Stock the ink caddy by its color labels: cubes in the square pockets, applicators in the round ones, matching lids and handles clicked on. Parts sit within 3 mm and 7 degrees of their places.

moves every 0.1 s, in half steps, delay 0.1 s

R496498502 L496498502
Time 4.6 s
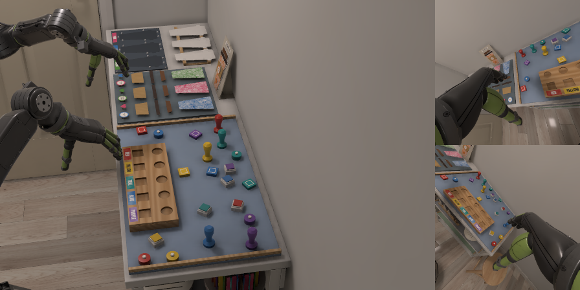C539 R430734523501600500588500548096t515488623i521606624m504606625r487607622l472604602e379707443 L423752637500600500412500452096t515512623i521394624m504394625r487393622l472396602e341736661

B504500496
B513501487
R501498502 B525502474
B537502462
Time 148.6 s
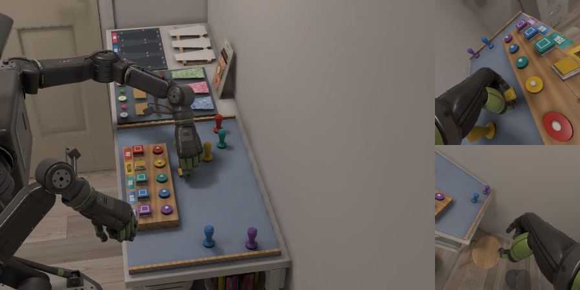C539 R447760485501600500600499502026t515518624i515576626m506543574r490540566l478539559e375745435 L479810601500600499479501598015t515474625i515431626m507457574r490460566l479461559e415761668

L498500501t501491497i502509497m500500497r500500497l500500498
L498498501t501487496i502513496
L498486501i501512496m500500497r500500497l501500497
L496470502t501485496i501514496m500500497r500500497l501499497
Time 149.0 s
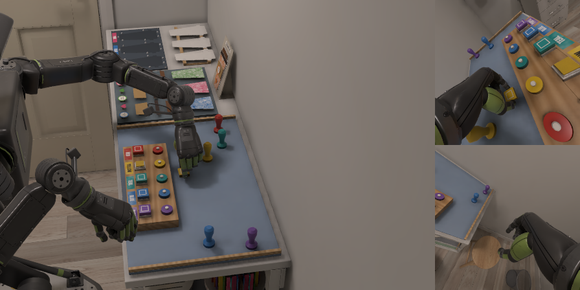C539 R447760485501600500600499502026t515518624i515576626m506543574r490540566l478539559e375745435 L479810601500600499479501598015t515474624i516432625m507457572r490460563l479461558e415761668

L490452502500502500500m500500497
L477442502m500500497r500500497l500500498
L445448500500504500500m500500497r500500497l500500498e477472536
L414462498500504500500e464476548
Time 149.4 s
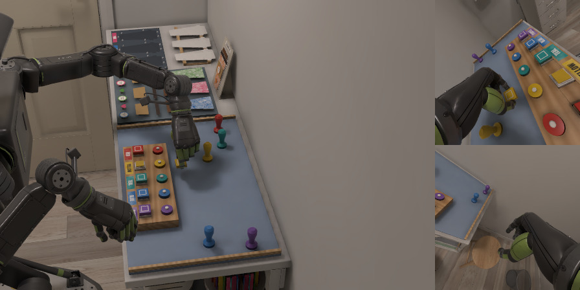C539 R447760485501600500600499502026t515518624i515576626m506543574r490540566l478539559e375745435 L476800601500600499480501598014t515474624i515432625m507457568r490460560l479461554e415757670

L402472500500504500500m500500497r500499498l500499498e455484552
L399478499498506501500
L408486499498506501500
L426494500500504500500m500499498r499499499l500499499
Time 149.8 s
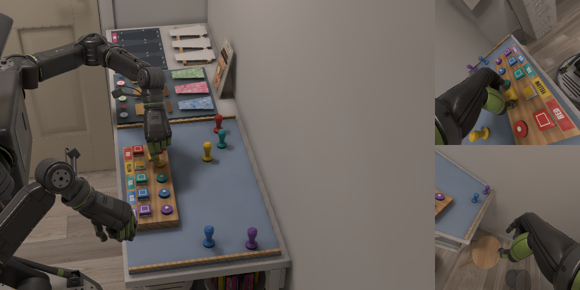C539 R447760485501600500600499502026t515518624i515576626m506543574r490540566l478539559e375745435 L455794600501600499484501599014t515474624i515432625m507457564r490459558l479460552e406753681

L456508500
L482516499
L495514502499502503500m500499500r500498499l500499499
L499506503
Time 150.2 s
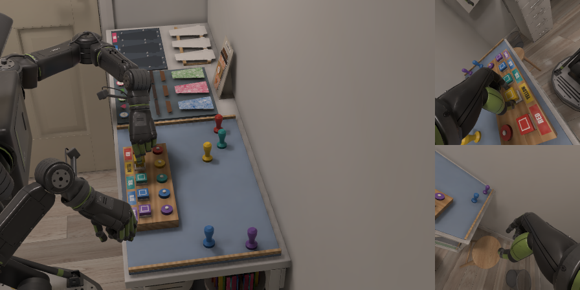C539 R447760485501600500600499502026t515518624i515576626m506543574r490540566l478539559e375745435 L447796600501600499485501599015t515474624i515432625m507456563r490459557l478459552e401754685

hold
L498500501
hold
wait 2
L501504502503500503500
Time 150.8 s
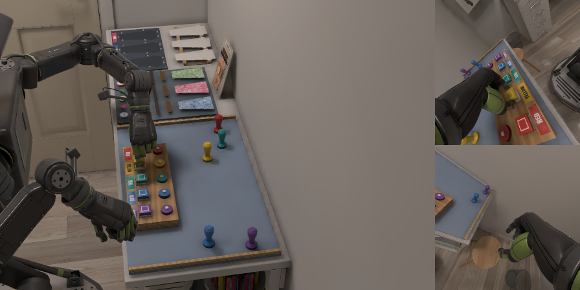C539 R447760485501600500600499502026t515518624i515576626m506543574r490540566l478539559e375745435 L446797600500600499486501599015t515474624i515432625m507455563r490457556l478458551e401755685

L501510502504502505500
L501512502503502503500
L500512500
L498508501
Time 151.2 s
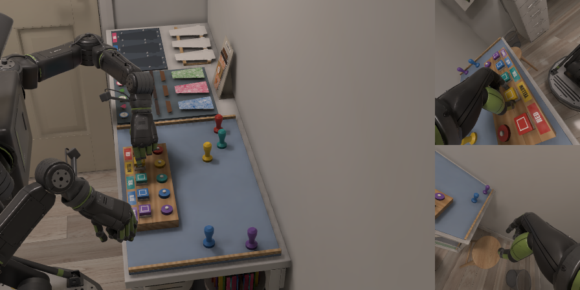C539 R447760485501600500600499502026t515518624i515576626m506543574r490540566l478539559e375745435 L447799600498600501487499599015t515474624i515432625m507455563r490457556l478458551e402755684

L498506501
L499506503
hold
hold
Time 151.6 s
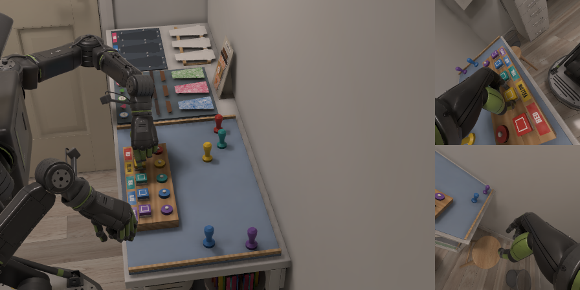C539 R447760485501600500600499502026t515518624i515576626m506543574r490540566l478539559e375745435 L447801600498600501487499599015t515474624i515432625m507455563r490457556l478458551e402756683

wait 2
Lt500492499i501507499
L498498501t500501500i500501500
Lt500502500i500498500
L498496501t500504500i500496500
L499488503t500506500i500493500m500501503r500501502l500501501
L499480503m500501506r500503503l501503503
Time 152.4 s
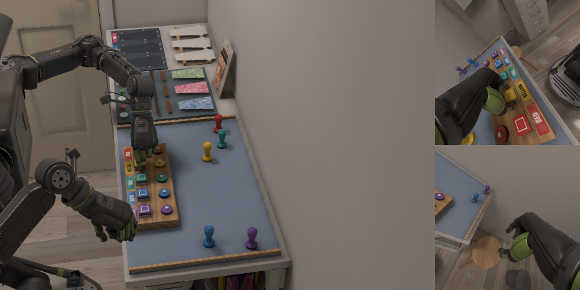C539 R447760485501600500600499502026t515518624i515576626m506543574r490540566l478539559e375745435 L447801600498600501487498599019t515477625i515430625m507455563r490457556l478458551e402756683

L497480512504500500500i500497500m500502507r500502506l500501504
L495484524511500500500m499500506r500501504l500501503
L495488528513500499500m499500505l500499504e496478506
L494494527511500500500r500500502l501501504e494482507
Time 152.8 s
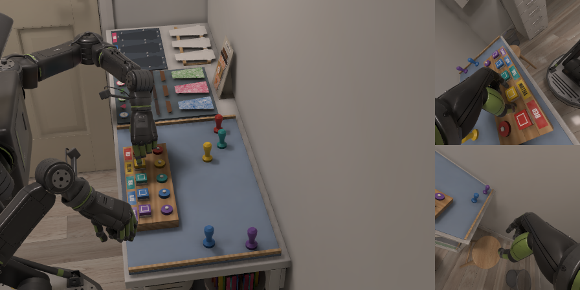C539 R447760485501600500600499502026t515518624i515576626m506543574r490540566l478539559e375745435 L446797603498600505487495599026t515482625i514424625m507457570r490460561l478460555e402754684

L496506517506500499500m500500502r500500502l501501504e495496504
L497520508r500500502e498504501
L497524503r500500502
L498530505m500500501r500500502
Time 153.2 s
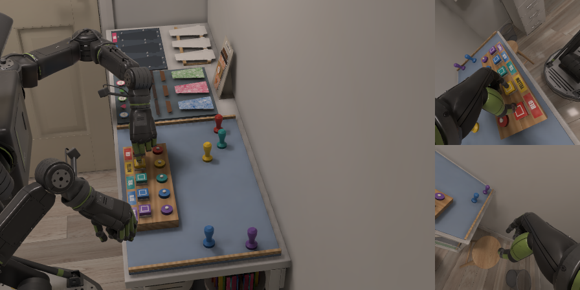C539 R447760485501600500600499502026t515518624i515576626m506543574r490540566l478539559e375745435 L446798606498600510487490599026t515482625i515425625m506457574r490460564l479461559e401752685

L499534507r500500502
L498538510505500502500
L498538510i500496502
hold
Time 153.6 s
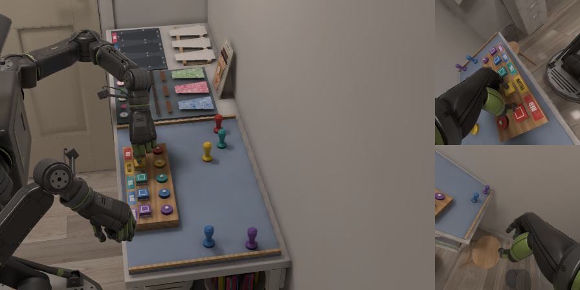C539 R446760485501600500600499502026t515518624i515576626m506543574r490540566l478539559e375745435 L446799605500600507486493599024t515482625i515428623m506457574r490460566l479461559e400753685

Li500494503
L497538512i500493504
L497534512i500492504
L497514512i500491503
L500492509i500490502
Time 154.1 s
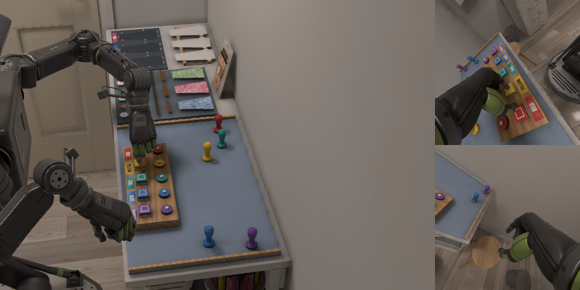C539 R446760485501600500600499502026t515518624i515576626m506543574r490540566l478539559e375745435 L446798605500600507486493599024t515482625i515429625m506457574r490460566l479461559e400753686

L506484504506498504500i501492501
L516480502503496501500i500497500
L536482508499488498500i500504499
L557488516498482496500i499505498
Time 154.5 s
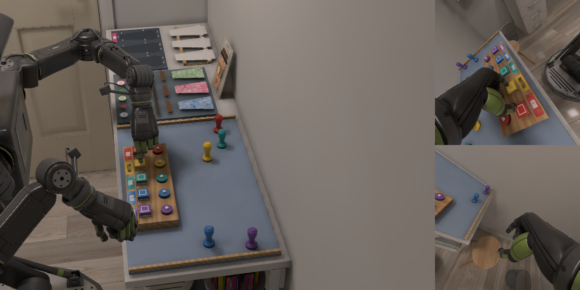C539 R447760485501600500600499502026t515518624i515576626m506543574r490540566l478539559e375745435 L448796607498600510485490598029t515482625i516419627m506457574r490460566l479461559e401751685

L577490521497476497500
L590490522495474498500i500502499e522492481
L596492524494472496500
L594494524494470496500
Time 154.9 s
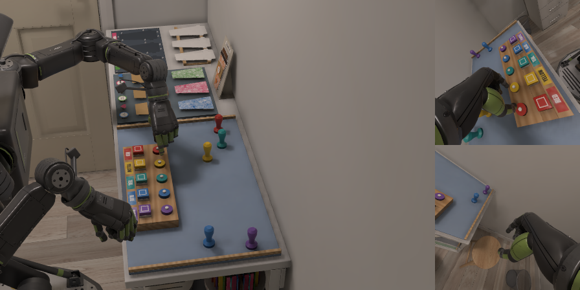C539 R447760485501600500600499502026t515518624i515576626m506543574r490540566l478539559e375745435 L464793610498600507468493595027t515482625i515424625m506457574r490460566l479461559e405750682

L594494524494470496500
L591494523494472496500
L581496521496474495500
L569498518497478497500
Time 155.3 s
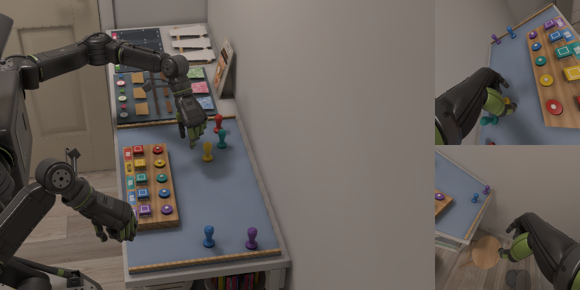C539 R447760485501600500600499502026t515518624i515576626m506543574r490540566l478539559e375745435 L485792615499600501448498586026t515482625i515425625m506457574r490460566l479461559e411751675

L548500514497484497500e517494479
L528502509498490496500
L513502505
L503502503
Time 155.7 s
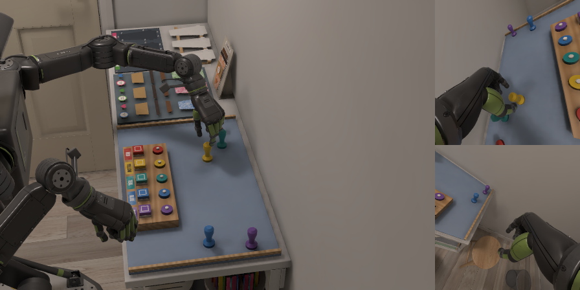C539 R447760485501600500600499502026t515518624i515576626m506543574r490540566l478539559e375745435 L496793618500600499438501578026t515482625i515425625m506457574r490460566l479461559e415750671

hold
hold
hold
L498506501
L498514501
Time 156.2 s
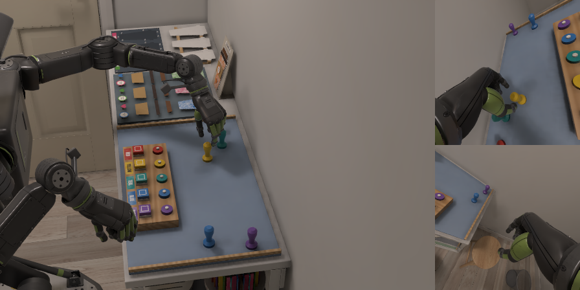C539 R447760485501600500600499502026t515518624i515576626m506543574r490540566l478539559e375745435 L497793618501600499438501578026t515482625i515425625m506457574r490460566l479461559e416750670

L498520501
L496522502
L496518502
L499508503
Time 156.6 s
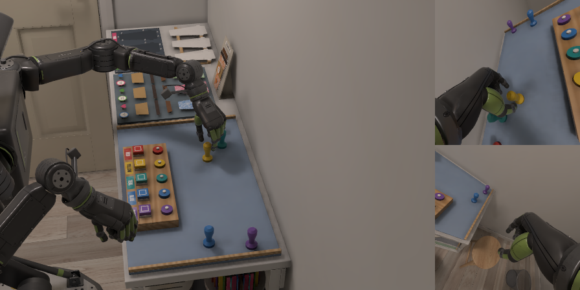C539 R447760485501600500600499502026t515518624i515576626m506543574r490540566l478539559e375745435 L497798618500600499438501578026t515482625i515425625m506457574r490460566l479461559e416753670

L499502503
hold
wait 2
Lt500488500i500512500
hold
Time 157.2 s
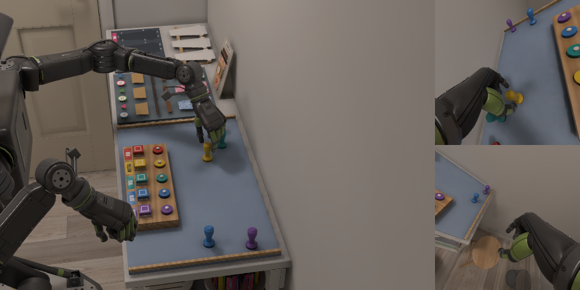C539 R447760485501600500600499502026t515518624i515576626m506543574r490540566l478539559e375745435 L497799618501600499438501578026t515482625i515425625m506457574r490460566l479461559e416753670

Lt500488500i500512500
Lt500497499i500504499
Lt501493498i501508498m500500498r500500498l500500499
L498500501t501488496i502513496m500500497r500500497l501500497
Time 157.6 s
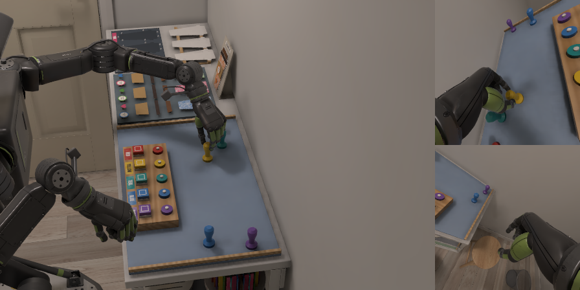C539 R447760485501600500600499502026t515518624i515576626m506543574r490540566l478539559e375745435 L497799618501600499438501578011t515472625i515435626m506457574r490460566l479461559e416753670

L496492500499498498500t501486496i502513496m500500497
L493480499t501485496i502514496m500500497r500500497l501499497
L478470494500492500500m500500497r500500497
L456466484498482501500m500500497l500500498
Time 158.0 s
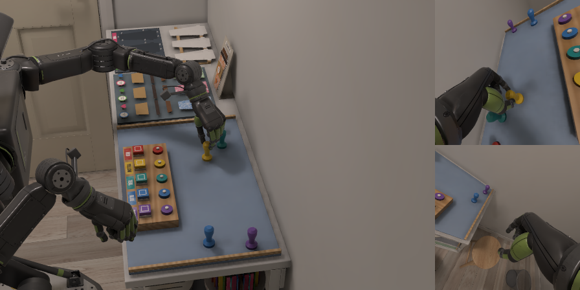C539 R447760485501600500600499502026t515518624i515576626m506543574r490540566l478539559e375745435 L497797618501600499437502578010t515471624i515436625m506456571r490460563l479461556e415753671

L437464475500474500500m500500497r500500497l500500498
L423466468500468500500e469466538
L415470465498464501500m500500497r500499497l500499498
L412474464499464503500
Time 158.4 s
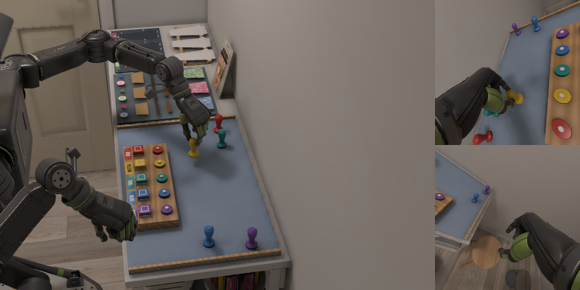C539 R447760485501600500600499502026t515518624i515576626m506543574r490540566l478539559e375745435 L485790612502600499424502565010t515471624i515436625m506456567r490460559l479460554e409747679

L417478466499466503500m500500497l500499498
L427484469499470503500t501486496r499499498
L444490477500476500500
L463496486500484500500m500499498r500499499l500499499
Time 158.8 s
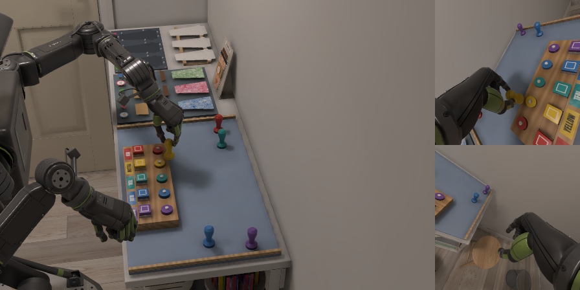C539 R447760485501600500600499502026t515518624i515576626m506543574r490540566l478539559e375745435 L467786605501600499410501544010t515471624i515436625m506456564r490459557l478459552e405743682

L479500492499492503500
L489500496
hold
L496498502500500500500
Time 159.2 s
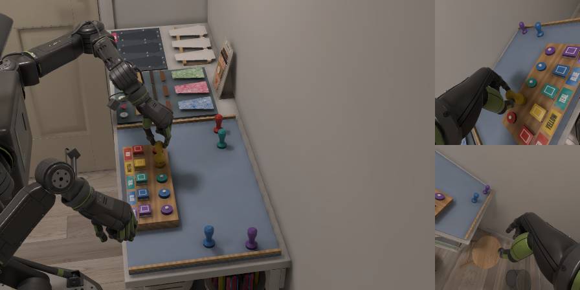C539 R447760485501600500600499502026t515518624i515576626m506543574r490540566l478539559e375745435 L462786602501600499407501536010t515471624i515436625m506455562r490458556l478458551e405743682

hold
L499498503
hold
hold
hold
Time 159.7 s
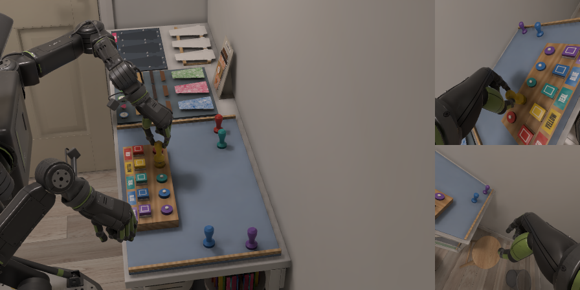C539 R447760485501600500600499502026t515518624i515576626m506543574r490540566l478539559e375745435 L462786602501600499407501536010t515471624i515436625m506455562r490458556l478458551e405743682

L499504503
L499508503497500499500
L499510503
L499510503
L498510501
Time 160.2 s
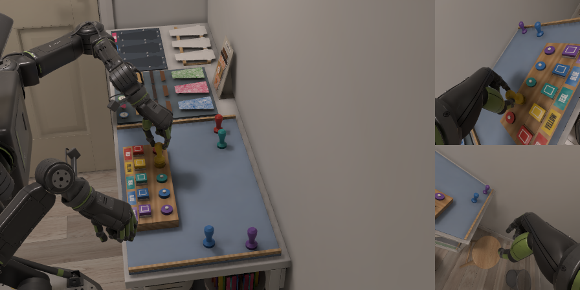C539 R447760485501600500600499502026t515518624i515576626m506543574r490540566l478539559e375745435 L462787602501600498407502536010t515471624i515436625m506455562r490458556l478458551e405744682

L498508501
L498504501
L498502501
hold
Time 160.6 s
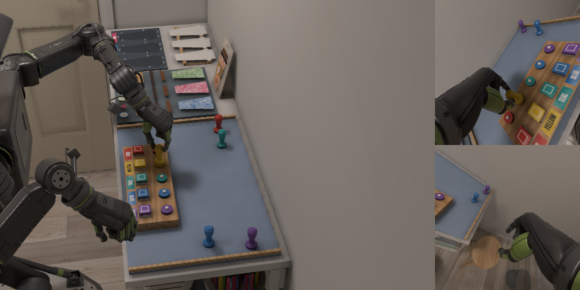C539 R447760485501600500600499502026t515518624i515576626m506543574r490540566l478539559e375745435 L462789602501600498407502536010t515471624i515436625m506455562r490458556l478458551e405745682

L499502503
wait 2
Lt500493498i501507498
L499500503t500501500i500501500e502494499
L499498503t500502500i500498500e500492500
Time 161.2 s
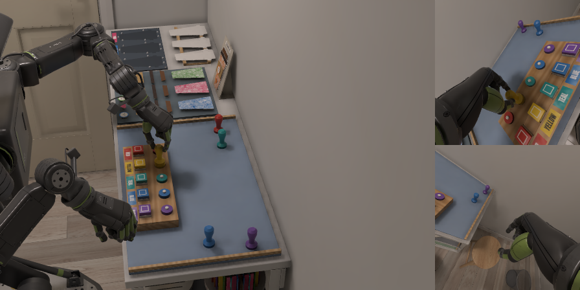C539 R447760485501600500600499502026t515518624i515576626m506543574r490540566l478539559e375745435 L462789602501600498407502536010t515471624i515436625m506455562r490458556l478458551e405745682

L499496503t500504500i500496500
L499484503t500510500i500489500m500500502r500501502l500501501
L496472502i500490500m500501507r500503503l501503503
L487470506502500505500t500506500m500502508r500501506l500501504
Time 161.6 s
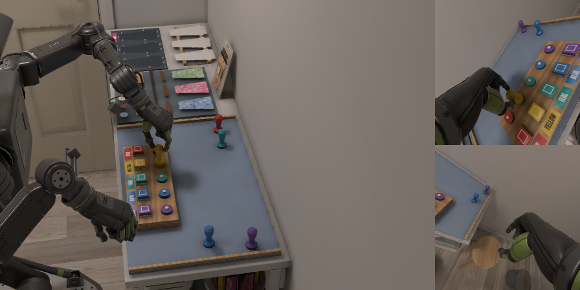C539 R447760485501600500600499502026t515518624i515576626m506543574r490540566l478539559e375745435 L462788602501600498407502536018t515476624i515431626m506455563r490458557l478458551e405743682

L477476508506500513500i500498500m500501507r500500504l500501503
L475484509507500516500m500500505r500501503l500499504
L475492509508500514500r500500502l501501504
L484502507506500508500m500500502r500500502l501501504
